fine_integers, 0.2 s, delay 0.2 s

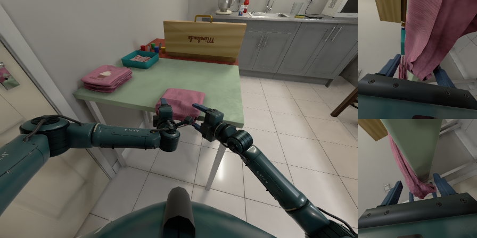R 546 -67 805, 79 60 -16, -23 5 -97, 78. L 580 69 807, 96 19 -22, -23 6 -97, 79. Base. Head 0 43. Camera 112 0 1189, 73 0 -68, 0 -100 0
54599,-6730,80550,-15000,9207,-5475,7775,58017,6866,80710,-13876,12765,-8969,7937,0,0,0,-13,7517

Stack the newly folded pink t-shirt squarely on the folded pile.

54458,-6558,81042,-15013,9205,-5485,6567,57817,6843,81264,-13871,12763,-8970,6629,10,3,0,-13,7521
